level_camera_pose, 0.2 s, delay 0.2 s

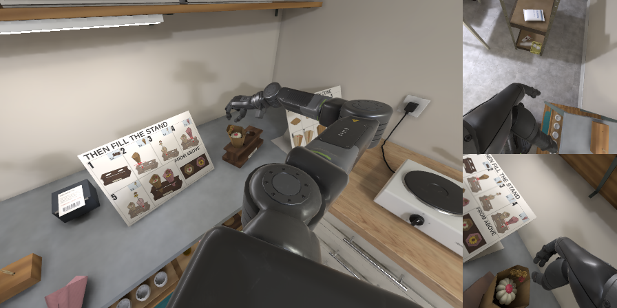R 7 406 693, -29 91 31, -88 -38 30, 15, tips 15 31 125, 24 61 126, 7 62 125, -10 41 62, -22 40 57. L -507 315 -323, -25 66 71, 32 -64 70, 96, tips 15 12 123, 23 -104 125, 7 -106 126, -10 -41 66, -21 -39 60. Base. Head -68 42. Camera 636, 0 67 74, 100 0 0
R502602423471591531412462530015t500500500i500500500m500500500r500500500l500500500 L373579169475566571532436570096t500500500i500500500m500500500r500500500l500500500 B500500500 E500500

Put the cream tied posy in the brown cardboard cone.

R502601423471591531412462530014t500501500i500499499m500499500r500500503l501499502 L373579169475566571531436570096i501499500r500500499 E501500
